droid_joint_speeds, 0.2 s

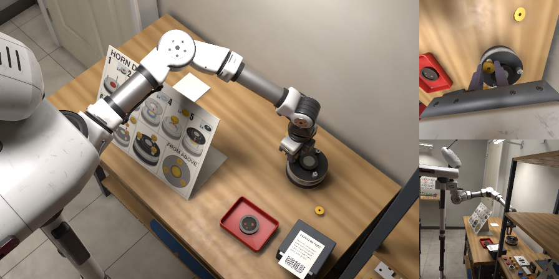R joints -4 108 117 81 67 67 -160, 749 -304 899, 1 0 -100, 100 3 1, 24. Torso joints 675. Base. Camera 62 -655 2195, 36 37 -85, 70 -72 -1

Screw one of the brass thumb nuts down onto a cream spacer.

[0.00, -0.01, 0.01, 0.00, 0.01, -0.01, 0.00, 0.82, 0.000, 0.000, 0.000, 0.00]
